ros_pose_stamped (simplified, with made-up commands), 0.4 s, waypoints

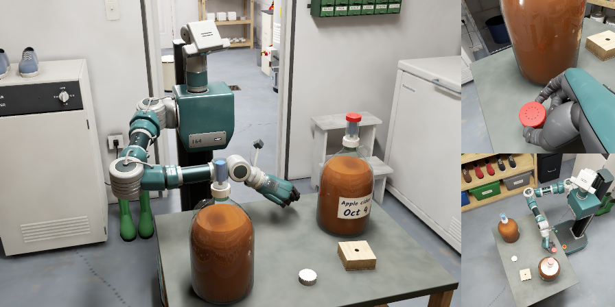R 371 233 60, -46 49 -74, 73 68 0, 23, tips 15 20 124, 15 72 125, 7 44 68, -10 41 60, -21 40 55. Base. Camera 1525 -220 792, -88 20 -43, 23 97 -1
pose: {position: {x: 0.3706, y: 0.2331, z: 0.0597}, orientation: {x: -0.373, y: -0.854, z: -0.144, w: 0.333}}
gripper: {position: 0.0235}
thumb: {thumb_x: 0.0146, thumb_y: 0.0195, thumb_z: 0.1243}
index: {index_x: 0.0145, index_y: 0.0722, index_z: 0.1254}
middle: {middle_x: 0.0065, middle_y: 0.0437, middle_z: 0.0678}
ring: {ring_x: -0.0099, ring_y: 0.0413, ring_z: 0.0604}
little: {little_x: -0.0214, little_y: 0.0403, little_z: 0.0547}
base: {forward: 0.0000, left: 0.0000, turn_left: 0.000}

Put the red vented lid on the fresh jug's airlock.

pose: {position: {x: 0.4428, y: 0.1224, z: 0.1662}, orientation: {x: -0.543, y: -0.756, z: -0.213, w: 0.297}}
gripper: {position: 0.0088}
thumb: {thumb_x: 0.0146, thumb_y: 0.0245, thumb_z: 0.1240}
index: {index_x: 0.0153, index_y: 0.0662, index_z: 0.1245}
middle: {middle_x: 0.0065, middle_y: 0.0437, middle_z: 0.0684}
ring: {ring_x: -0.0100, ring_y: 0.0412, ring_z: 0.0607}
little: {little_x: -0.0210, little_y: 0.0403, little_z: 0.0547}
base: {forward: -0.0001, left: -0.0001, turn_left: 0.000}
